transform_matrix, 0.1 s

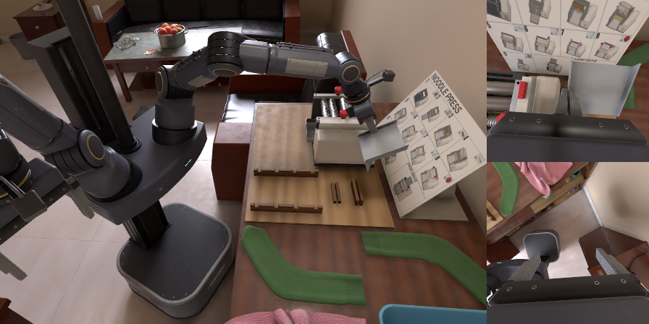R 363 -406 394, 0 0 -100, 0 -100 0, 110. L 692 343 204, 45 21 -87, 43 -90 0, 2. Base. Camera 766 -461 786, -41 59 -69, 85 52 -6
right matrix: 1.000 0.000 -0.002 0.363 0.000 -1.000 0.002 -0.406 -0.002 -0.002 -1.000 0.394; gripper: 0.110
left matrix: 0.784 0.432 0.445 0.692 0.376 -0.902 0.212 0.343 0.493 0.002 -0.870 0.204; gripper: 0.002
base: 0.000 0.000 0.000

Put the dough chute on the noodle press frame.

right matrix: 1.000 0.000 -0.001 0.364 0.000 -1.000 0.001 -0.406 -0.001 -0.001 -1.000 0.393
left matrix: 0.782 0.433 0.448 0.684 0.378 -0.901 0.212 0.377 0.495 0.004 -0.869 0.256; gripper: 0.000
